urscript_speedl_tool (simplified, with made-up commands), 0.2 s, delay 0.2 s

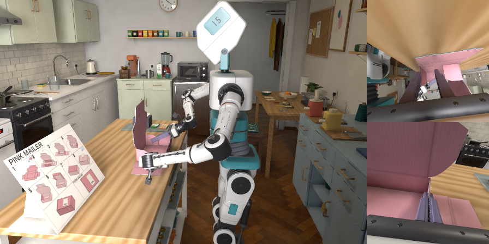R -181 600 1687, -89 46 7, 8 0 100, 2. L -123 599 1346, 6 42 90, -100 0 6, 40. Base. Camera 640, 0 28 96, 100 0 0

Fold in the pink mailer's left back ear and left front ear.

right: speedl(in_tool([0.000, 0.000, 0.000, 0.00, 0.00, 0.00]), a=5)
right: rq_move(255)
left: speedl(in_tool([-0.029, 0.167, 0.059, 0.00, 0.00, 0.00]), a=5)
left: rq_move(174)
set_base([0.000, 0.000, 0.00])
